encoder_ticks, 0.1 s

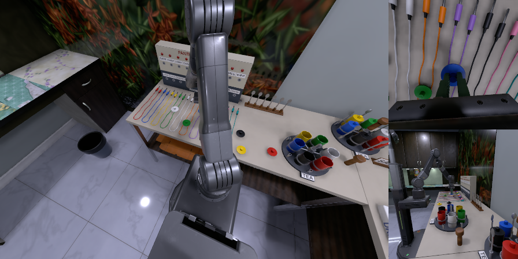R joints -33 43 97 0 40 16, 473 196 68, 0 0 -100, 31 -95 0, 14. Torso joints 469. Base. Camera -102 28 699, 53 21 -82, 37 -93 0
1667,2535,3147,2048,2509,2225,14,469,0,0,2048

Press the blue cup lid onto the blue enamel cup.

1728,2504,3195,2044,2494,2167,9,469,0,0,2048
